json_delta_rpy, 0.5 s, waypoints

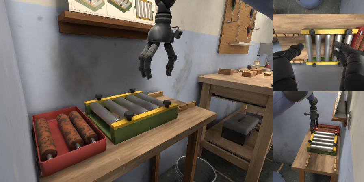R 621 -55 217, 4 -1 -100, 40 92 1, 95, tips 0 -60 177, 15 58 178, -15 58 178. Base. Camera 391 475 298, 51 -82 -27, -84 -54 2

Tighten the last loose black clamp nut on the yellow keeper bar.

{"arm": {"position": {"x": -11.8, "y": 9.2, "z": 8.4}, "rotation": {"roll": 0.6, "pitch": 2.1, "yaw": 4.1}, "thumb": {"thumb_x": 0.0, "thumb_y": 0.3, "thumb_z": -0.2}, "index": {"index_x": 0.0, "index_y": 0.1, "index_z": -0.2}, "middle": {"middle_x": 0.0, "middle_y": 0.4, "middle_z": 0.0}}, "base": {"forward": 0.0, "left": 0.1, "turn_left": 0.0}}
